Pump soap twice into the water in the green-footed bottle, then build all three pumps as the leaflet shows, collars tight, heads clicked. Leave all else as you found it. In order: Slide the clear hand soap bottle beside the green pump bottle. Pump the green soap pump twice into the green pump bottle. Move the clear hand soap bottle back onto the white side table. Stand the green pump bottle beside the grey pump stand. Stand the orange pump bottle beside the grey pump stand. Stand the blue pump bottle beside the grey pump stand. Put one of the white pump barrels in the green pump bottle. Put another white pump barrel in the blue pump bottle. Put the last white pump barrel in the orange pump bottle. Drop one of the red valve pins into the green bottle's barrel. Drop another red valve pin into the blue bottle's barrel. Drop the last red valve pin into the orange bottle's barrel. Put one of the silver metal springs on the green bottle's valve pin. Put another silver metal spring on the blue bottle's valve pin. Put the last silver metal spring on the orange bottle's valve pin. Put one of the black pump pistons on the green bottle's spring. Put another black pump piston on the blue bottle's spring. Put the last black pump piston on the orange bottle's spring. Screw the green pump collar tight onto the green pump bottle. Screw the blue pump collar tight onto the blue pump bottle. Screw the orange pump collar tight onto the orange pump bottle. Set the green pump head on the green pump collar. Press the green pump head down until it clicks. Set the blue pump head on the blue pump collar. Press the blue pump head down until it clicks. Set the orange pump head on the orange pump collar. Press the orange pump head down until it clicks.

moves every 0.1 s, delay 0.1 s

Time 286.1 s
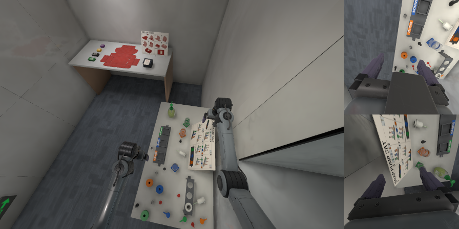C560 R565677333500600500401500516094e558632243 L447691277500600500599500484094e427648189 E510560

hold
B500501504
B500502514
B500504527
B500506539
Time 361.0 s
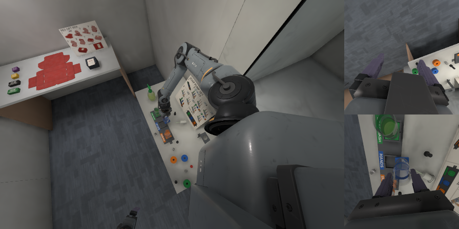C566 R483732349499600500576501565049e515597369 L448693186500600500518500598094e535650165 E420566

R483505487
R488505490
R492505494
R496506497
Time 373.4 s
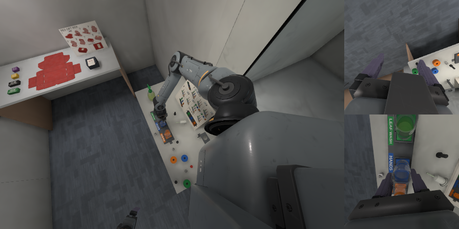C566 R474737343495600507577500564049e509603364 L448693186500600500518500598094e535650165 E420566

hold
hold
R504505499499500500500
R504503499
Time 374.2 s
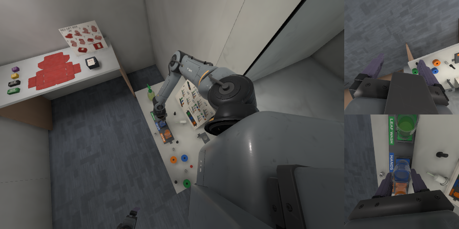C566 R474735342495600507577500564049e509602365 L448693186500600500518500598094e535650165 E420566

R510494507499500499500e505491506
R517497511497499498500
R522497516497499498500
R525497517497499498500
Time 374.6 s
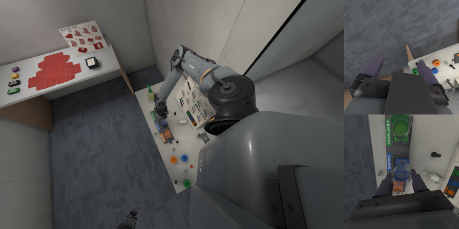C566 R478731346496600505577500564049e512598368 L448693186500600500518500598094e535650165 E420566

R523497516497499498500
R517496513497499498500
R509498507
R502501501
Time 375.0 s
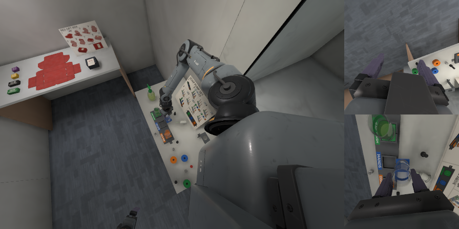C566 R488730353499600499576501565049e520594371 L448693186500600500518500598094e535650165 E420566

R500502499
hold
hold
hold
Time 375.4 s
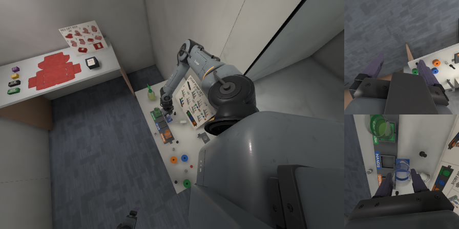C566 R488730353499600500576501565049e520594371 L448693186500600500518500598094e535650165 E420566

R493503495501500500500
R486506489502500501500
R481507485503501502500
R481507486503501502500
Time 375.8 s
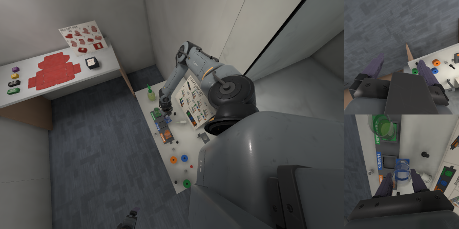C566 R485732350499600501576500565049e517596370 L448693186500600500518500598094e535650165 E420566

R482508486502501502500
R483508487502501502500
R488507490502500501500
R492505494502500501500
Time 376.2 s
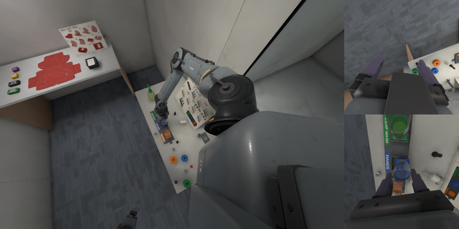C566 R477735344496600505577500564049e511601366 L448693186500600500518500598094e535650165 E420566

R496506497
R498507499
R500506498
hold
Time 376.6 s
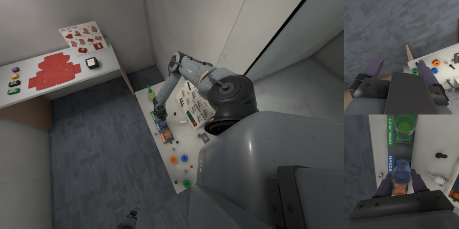C566 R474737343495600507577499564049e508603363 L448693186500600500518500598094e535650165 E420566

hold
R503501498
R503497498
R502497499498503502500
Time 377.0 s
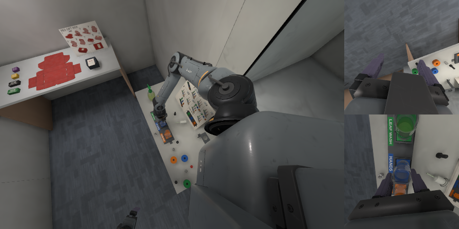C566 R474737343495600508577499564049e508603363 L448693186500600500518500598094e535650165 E420566

R500498501498507503500
R501499501499505502500
hold
hold
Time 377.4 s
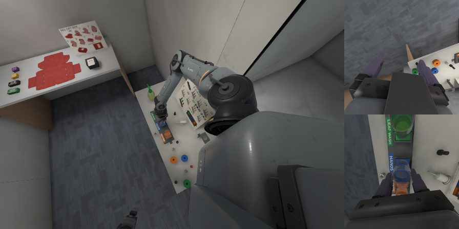C566 R475736343493600506581503559049e511603365 L448693186500600500518500598094e535650165 E420566

hold
hold
hold
hold
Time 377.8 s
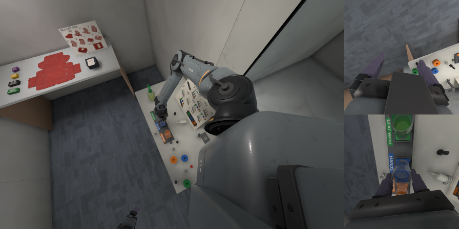C566 R475736343493600506581503559049e511603365 L448693186500600500518500598094e535650165 E420566

hold
hold
R499501499
R499502499
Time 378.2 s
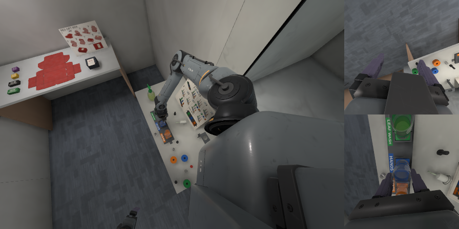C566 R475736343493600506581503559049e511603365 L448693186500600500518500598094e535650165 E420566

R499504499
R499506500
Re495501497
R500501500
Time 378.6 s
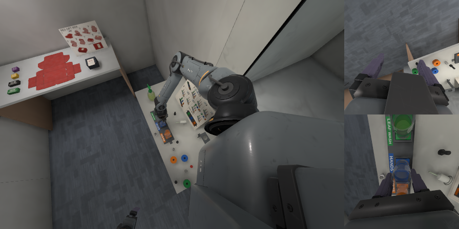C566 R474738342493600506581503559049e509604364 L448693186500600500518500598094e535650165 E420566

hold
hold
R500505500
R500509500500500500515
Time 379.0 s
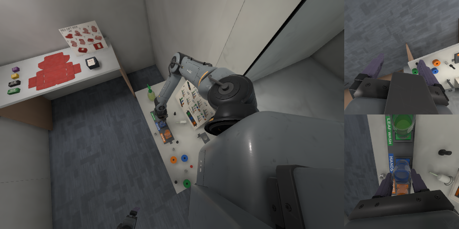C566 R474739342493600506581503559049e509604364 L448693186500600500518500598094e535650165 E420566

hold
R501502499
hold
hold
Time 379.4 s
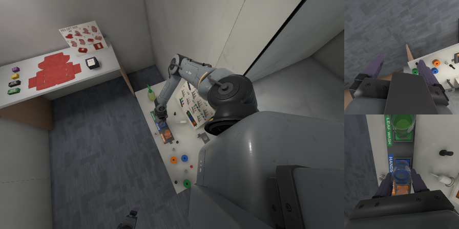C566 R474741343493600506581503559049e508605362 L448693186500600500518500598094e535650165 E420566

hold
hold
hold
hold
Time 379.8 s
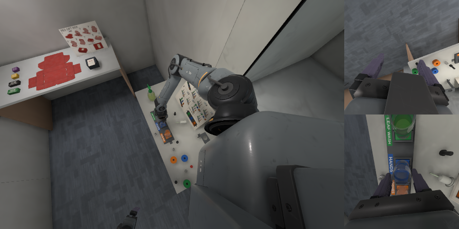C566 R474741342493600506581503559061e508606362 L448693186500600500518500598094e535650165 E420566

hold
hold
hold
R500490500
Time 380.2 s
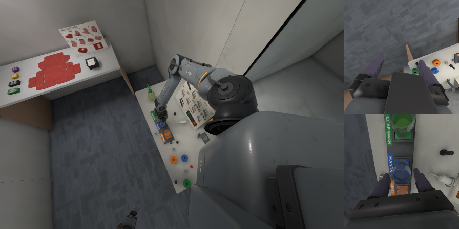C566 R474741342493600506581503559064e508606362 L448693186500600500518500598094e535650165 E420566

R501480500500499500496
R505478501500497500500
R512482501500493500500
R520489502499488499500
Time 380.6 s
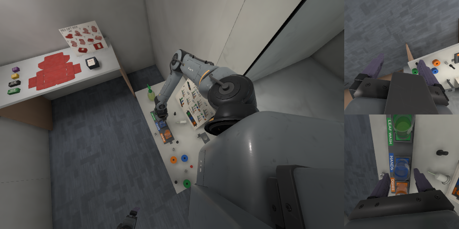C566 R475734342492600506580503561064e511601366 L448693186500600500518500598094e535650165 E420566

R525497503499485498496
R529503503499483498500
R531507503499482498496
R532511503500482498500
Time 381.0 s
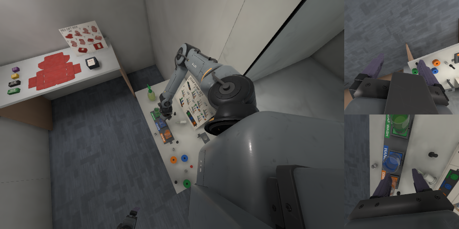C566 R488733344494600503562502579052e518597370 L448693186500600500518500598094e535650165 E420566

R531515503500482499496
R532518504500482499500e509509499
R532520504500481498500e512511498
R532521504500481498500e510513496
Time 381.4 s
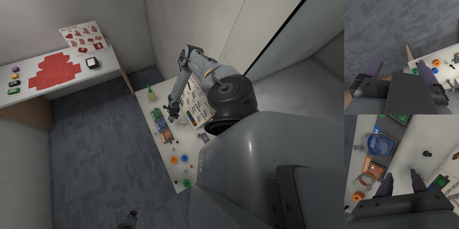C566 R500738345495600501541501591048e521599369 L448693186500600500518500598094e535650165 E420566

R531520503500482498500e506513495
R531520503500482498500e508514495
R530520503500482498497e508515494
R525515504500485499500
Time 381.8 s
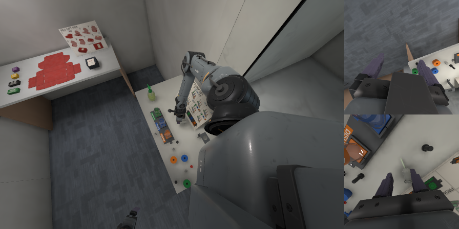C566 R514748346498600500513500599048e525605367 L448693186500600500518500598094e535650165 E420566

R517510503500489499497
R509506501
R504504499500499500500
hold
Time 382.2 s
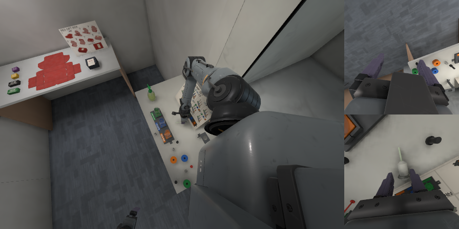C566 R522753347500600500496500600045e526609365 L448693186500600500518500598094e535650165 E420566

hold
hold
R499508502500499500500
R499516503
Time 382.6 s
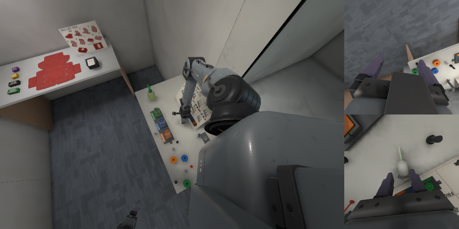C566 R522753347500600500496500600045e526609365 L448693186500600500518500598094e535650165 E420566

R500517502
R500514501
R500512501
R500512500
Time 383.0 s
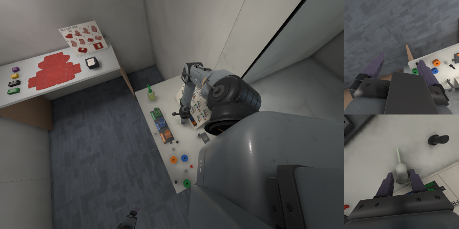C566 R522760349500600500495500600045e525615361 L448693186500600500518500598094e535650165 E420566

R500512501
R500510500
R500506500
R500502500
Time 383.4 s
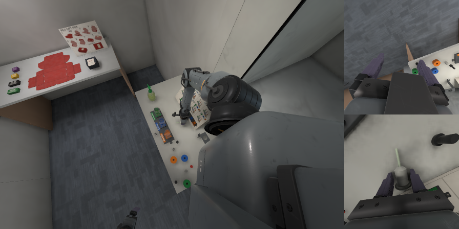C566 R522765348500600500495500600045e524620358 L448693186500600500518500598094e535650165 E420566

hold
R501500500500500500496
hold
hold
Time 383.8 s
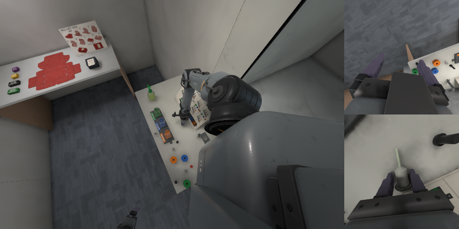C566 R522766348500600500495500600045e524620357 L448693186500600500518500598094e535650165 E420566

hold
R500500500500500500496
hold
R500500500500500500496
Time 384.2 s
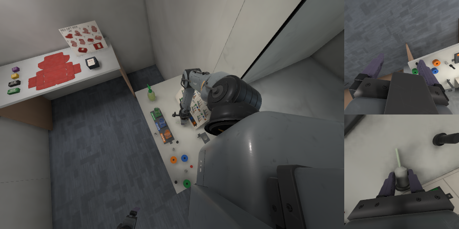C566 R522766349500600500495500600037e524620357 L448693186500600500518500598094e535650165 E420566

hold
R500500500500500500496
hold
R500500500500500500496
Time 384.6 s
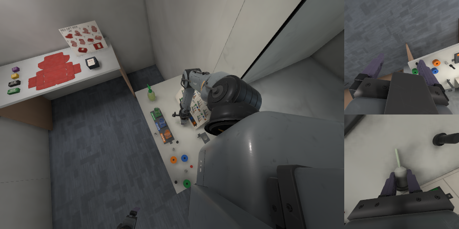C566 R522766349500600500495500600030e524620357 L448693186500600500518500598094e535650165 E420566

hold
hold
hold
R499490500
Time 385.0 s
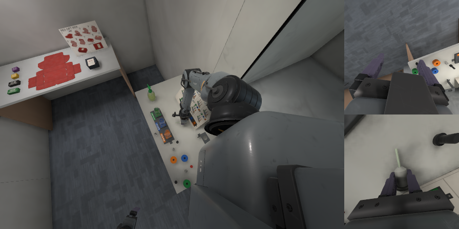C566 R522766348500600500495500600030e524620357 L448693186500600500518500598094e535650165 E420566

R497481500500503500500
R493482502500509500500
R488489501500514500500
R485495500500517500500
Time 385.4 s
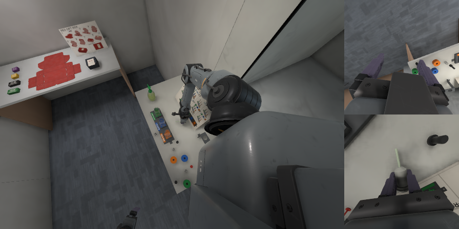C566 R521760349500600500501500600030e525615361 L448693186500600500518500598094e535650165 E420566

R485499500500518500500
R486501501500518500500
R486501501500518500500
R485501501500518501500
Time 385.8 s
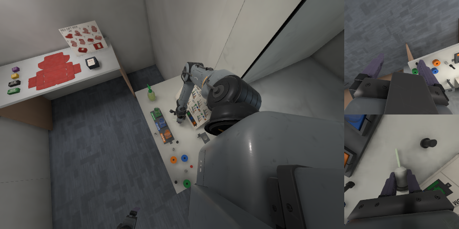C566 R515759349500600500528500596030e525615362 L448693186500600500518500598094e535650165 E420566

R486501501500518501500
R486501500500518500500
R486501500500518500500
R485501501501518500500
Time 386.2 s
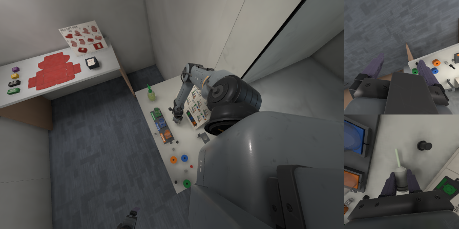C566 R507759349499600500557500582030e524616360 L448693186500600500518500598094e535650165 E420566

R486501502501518500500e494503497
R486501501500518500500
R486501500500517500500
R489504500500513500500
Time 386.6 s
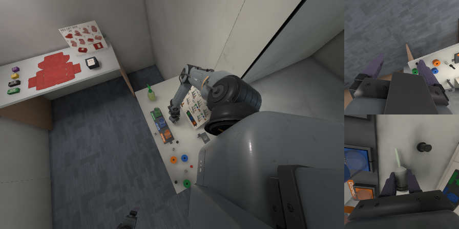C566 R502759350499600501575500566030e523617359 L448693186500600500518500598094e535650165 E420566

R492508500500509500500
R496510500500505500500
R500510500
R501509501
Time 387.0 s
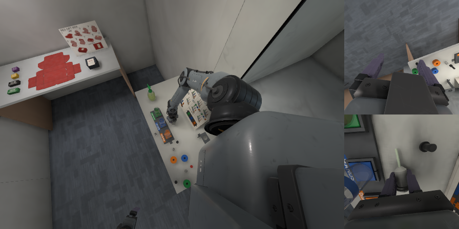C566 R498762350500600501584500554030e521621356 L448693186500600500518500598094e535650165 E420566

R500507500500500501516
R499504500
hold
hold
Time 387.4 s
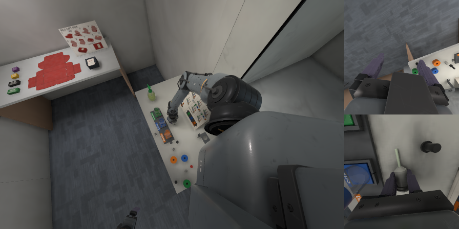C566 R498766350499600501584500553031e521623354 L448693186500600500518500598094e535650165 E420566

hold
hold
hold
hold
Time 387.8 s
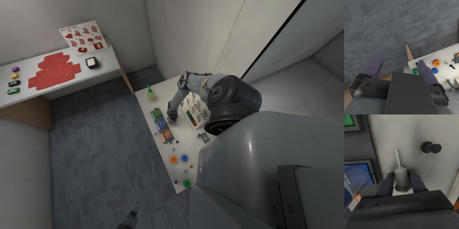C566 R498766350499600501584500554046e521624354 L448693186500600500518500598094e535650165 E420566

R500488500
R500477499501500500500
R501474500503500502500
R502477496506500504500
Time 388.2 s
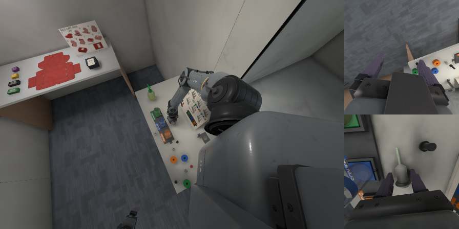C566 R498759350498600503584500554046e524617360 L448693186500600500518500598094e535650165 E420566

R504485493511500507500
R505494492514500509500
R507498490515500510500
R506498491516500510500
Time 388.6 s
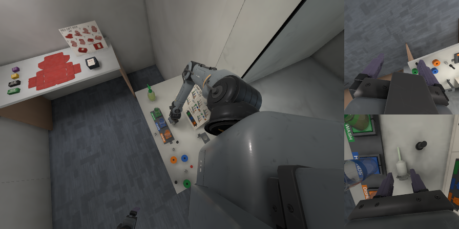C566 R500753347487597520584500554046e528616361 L448693186500600500518500598094e535650165 E420566

R506498491516500510500
R506498490516500510500e496518484
R505496492514500509500
R503496494511500507500
